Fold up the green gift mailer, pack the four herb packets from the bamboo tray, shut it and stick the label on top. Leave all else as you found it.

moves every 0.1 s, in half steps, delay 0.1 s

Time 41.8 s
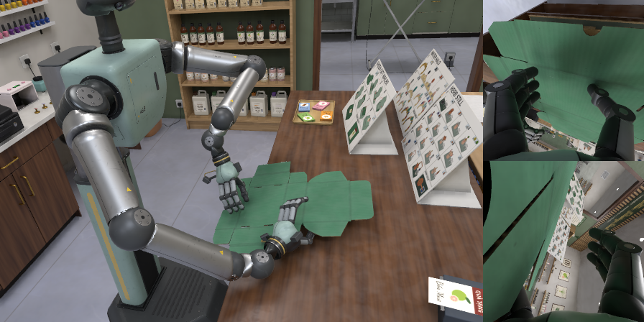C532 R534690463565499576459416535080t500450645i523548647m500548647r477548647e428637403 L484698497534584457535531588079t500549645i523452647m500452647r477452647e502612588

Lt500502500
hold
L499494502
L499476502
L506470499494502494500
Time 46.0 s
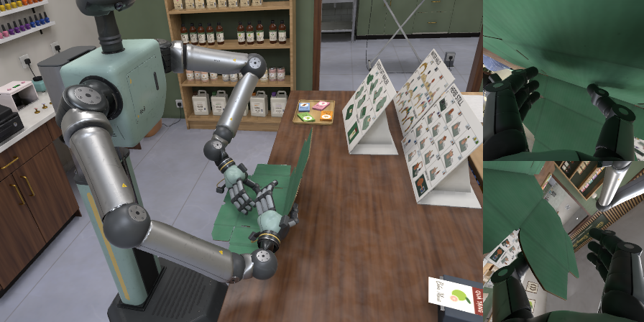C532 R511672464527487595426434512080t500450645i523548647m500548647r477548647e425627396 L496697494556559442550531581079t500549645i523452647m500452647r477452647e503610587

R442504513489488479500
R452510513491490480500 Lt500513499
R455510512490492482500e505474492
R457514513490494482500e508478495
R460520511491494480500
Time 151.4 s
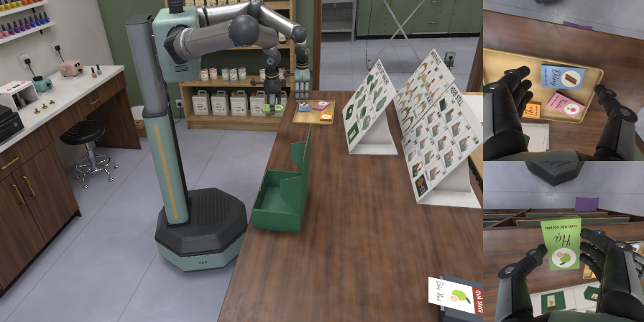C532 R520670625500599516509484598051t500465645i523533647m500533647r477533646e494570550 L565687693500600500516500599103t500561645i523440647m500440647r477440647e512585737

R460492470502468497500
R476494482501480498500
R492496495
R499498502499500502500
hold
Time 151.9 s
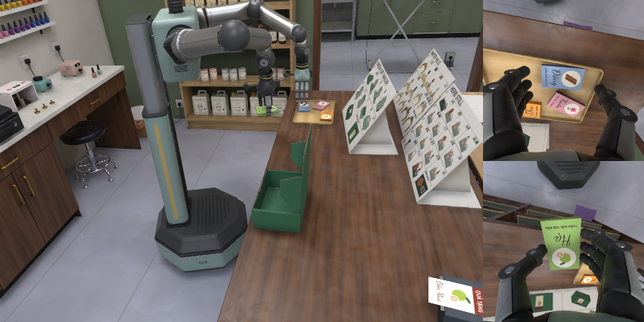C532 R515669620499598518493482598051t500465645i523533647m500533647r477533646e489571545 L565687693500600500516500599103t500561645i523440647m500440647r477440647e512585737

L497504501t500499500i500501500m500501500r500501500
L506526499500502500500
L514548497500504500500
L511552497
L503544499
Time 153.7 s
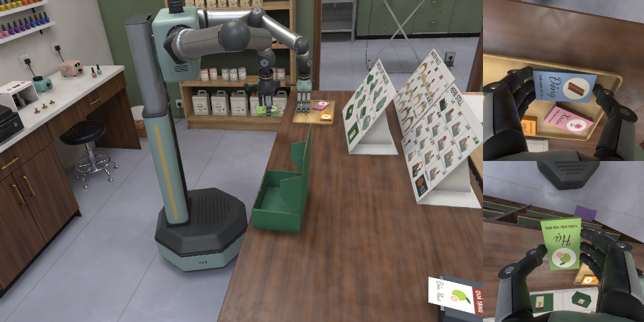C532 R515669620498598517493482598051t500465645i523533647m500533647r477533646e489571545 L567701692500600500518500598094t500558645i523447647m500447646r477447646e513595732

Lt500487501i500503501m500503501r500503501
Lt500484501i500505501m500506501r500506501
Lt500487501i500507501m500507501r500507501
Lt500487500i500509500m500510500r500510500
hold
hold
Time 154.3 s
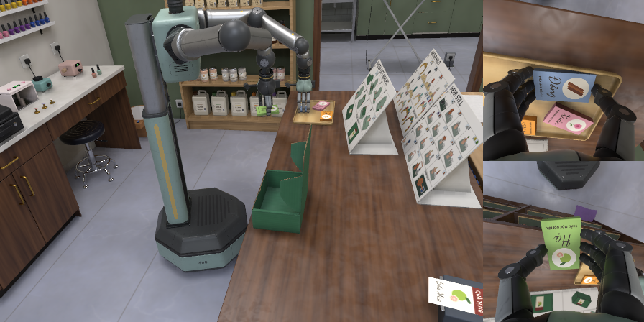C532 R515669620498598517493482598051t500465645i523533647m500533647r477533646e489571545 L567701692500600500518500598090t500555645i523448647m500448647r477448646e513595732

Lt500486500m500508500r500508500
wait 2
L499482502
L496460502
L493430503
L485412509498500499500
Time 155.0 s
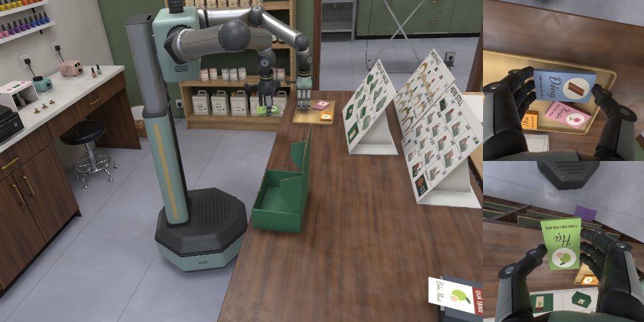C532 R515669621498598517493482598051t500465645i523533647m500533647r477533646e489571545 L567693693500600500518500598089t500555645i523448647m500448646r477448646e513590734

L458422526496496500500e488446565
Re502494504 L427446542494492501500e476458596
L413458552494490501500e468470608
L411460553492490502500e461476605
L412460551492490502500
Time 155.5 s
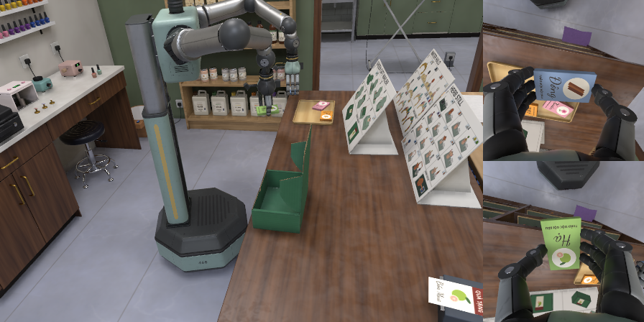C532 R515669621498598518493482598051t500465645i523533647m500533647r477533646e489570546 L549677703501600495511505599089t500555645i523448647m500448646r477448646e505578760

L412462551493490503500
L412470551493490503500
L409478552492488502500
L408482553492488502500
L407484555492488502500e423504582
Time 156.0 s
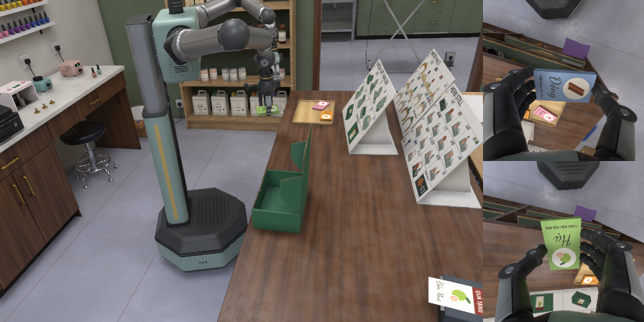C532 R515669621498598518493482598051t500465645i523533647m500533647r477533646e489570545 L525670717501599488501512599089t500555645i523448647m500448646r477448646e488577786

L407484555492488502500e414504578
L413486549492488502500e412508570
L446492530
L482496510
hold
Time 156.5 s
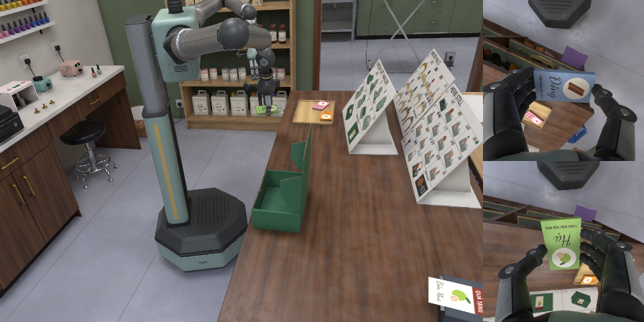C532 R515669621498598517493483598051t500465645i523533647m500533647r477533646e489570546 L508667727502598483493517598089t500555645i523448647m500448646r477448646e471578801

hold
hold
hold
hold
L497498498
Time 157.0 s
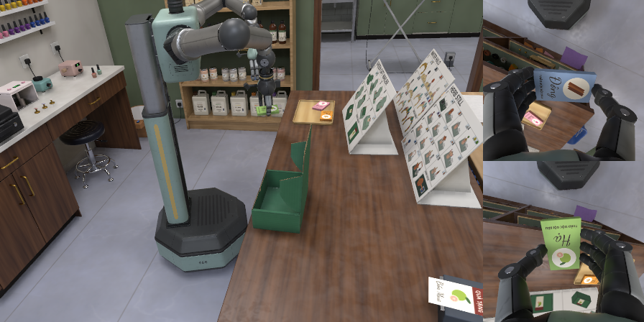C532 R515669621498598517493483598051t500465645i523533647m500533647r477533646e489570546 L508667727501599483493517598089t500555645i523448647m500448646r477448646e471578801

hold
hold
hold
hold
B500497499
B498489496
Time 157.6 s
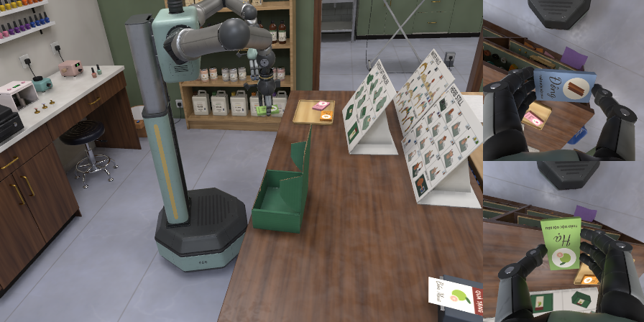C532 R515669621498598517493483598051t500465645i523533647m500533647r477533646e489570546 L508667727501599483493517598089t500555645i523448647m500448646r477448646e471578800

B497478493
L498496492 B495467489
B493456485
B492448482
B491443480
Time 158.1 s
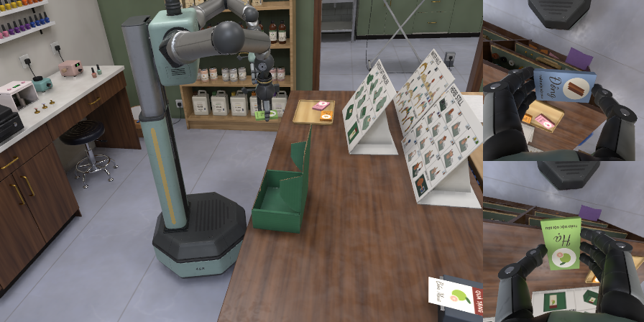C532 R512669600499598517497483598051t500465645i523533647m500533647r477533646e481570522 L509667706501599483497517598089t500555645i523448647m500448646r477448646e476578777

B490438479
B490436478
B490436478
B490439479
B490443480
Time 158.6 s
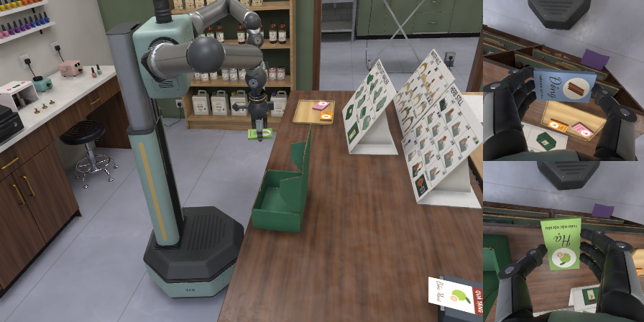C532 R502669557500598518505482598051t500465645i523533647m500533647r477533646e465570482 L509667663499599483505517598089t500555645i523448647m500448646r477448646e481578737

B492449482
B493457485
B495467488
B497478492
B499489496
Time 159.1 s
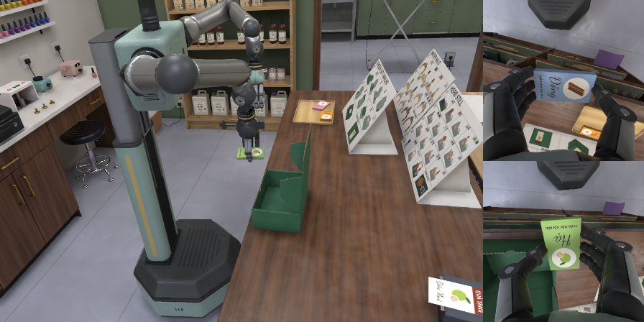C532 R493669528502598518511482598051t500465645i523533647m500533647r477533646e454570458 L506667633498599484511517598089t500555645i523448647m500448646r477448646e482578712

B500493498
B501487496
B501474492
B502461488
B503450484
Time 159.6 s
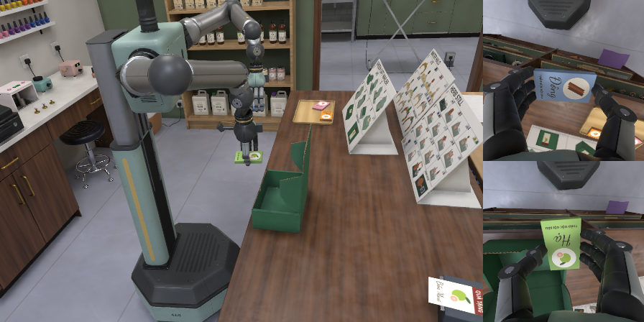C532 R492669519502599517513483598051t500465645i523533647m500533647r477533646e449570446 L506668624498598482513518598089t500555645i523448647m500448646r477448646e485578699

B503442481
B503438481
B503437481
B503440481
B503442481
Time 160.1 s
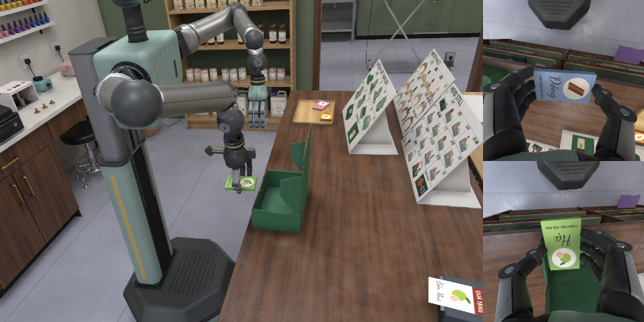C532 R483669478503598517520482596051t500465645i523533647m500533647r477533646e436570410 L505667582497599483520517597089t500555645i523448647m500448646r477448646e490578659

B503448483
B502458486
B501468489
B501480494
hold
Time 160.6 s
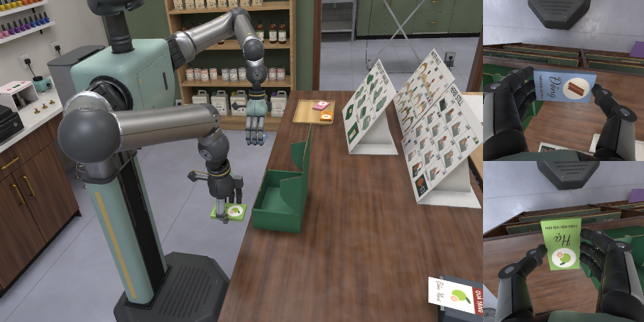C532 R475669450504598518525482595051t500465645i523533647m500533647r477533646e426570387 L503667552496599484525516595089t500555645i523448647m500448646r477448646e491578634

hold
hold
hold
hold
hold
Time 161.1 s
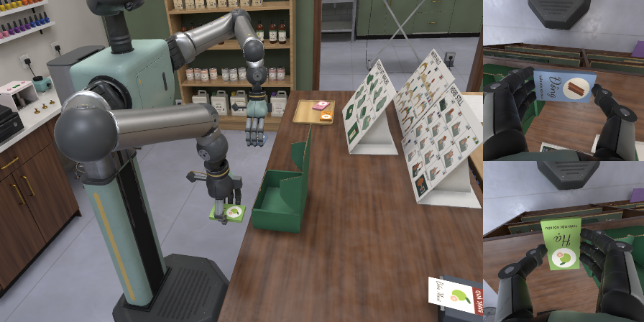C532 R475669451504599517525483595051t500465645i523533647m500533647r477533646e426570387 L503667553496599483525517595089t500555645i523448647m500448646r477448646e491578634

hold
hold
R504500509
R526508537494500501500
R548516570490500501500
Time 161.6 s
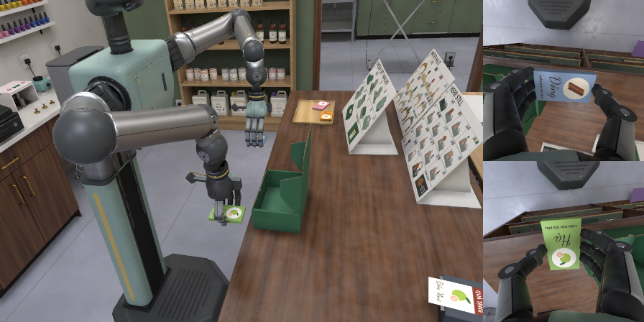C532 R476670451504599517525483595051t500465645i523533647m500533647r477533646e432569390 L503667552496599484525517595089t500555645i523448647m500448646r477448646e491578634

R560520589489500503500
R561520592489502503500e620492596
R562520590490502501500e607496604
R561516587491500499500e591504604
R561514583493500500500e577510604
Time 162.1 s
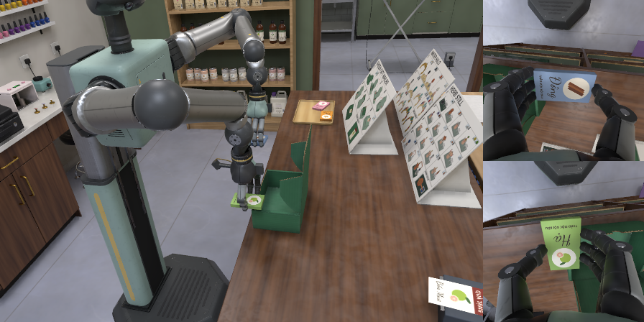C532 R494676474501600506526494596051t500465645i523533647m500533647r477533646e463568416 L503667553496599484525517595089t500555645i523448647m500448646r477448646e491578634

R564514580493500500500
R569520571494500501500
R572530559496500502500
R563546539498500499500
R547562520
